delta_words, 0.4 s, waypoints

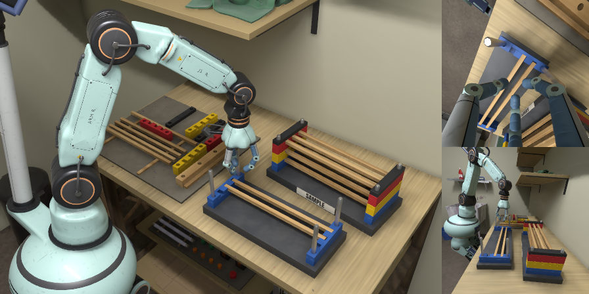R 15 874 1027, -2 100 -5, 63 5 78, 28, tips 0 -22 147, 19 11 147, -19 11 146. Base. Camera 1033, -2 61 79, 100 4 0

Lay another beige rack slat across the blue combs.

R left 118 away 95 tipaway 1 close 1t500500499i499500500m500500500 B500500500
